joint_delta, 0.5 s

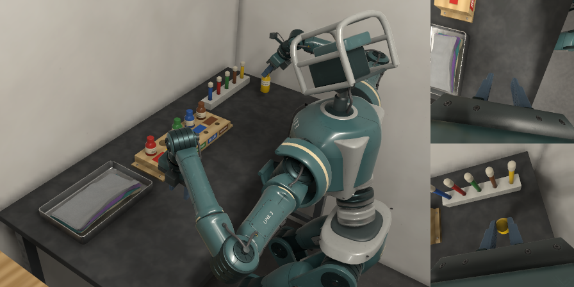R joints 102 88 -93 106 -99 69 22, 477 -472 124, 53 -3 -85, -4 -100 1, 23. L joints 114 97 -85 127 -70 99 -56, 307 361 171, 17 -20 -96, -98 1 -18, 38. Torso joints 294. Base. Camera -274 1147 1031, 42 -69 -58, -84 -54 4

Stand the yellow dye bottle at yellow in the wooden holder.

R547446462560470526618496 L538503459503494500500500 T503 B500500500
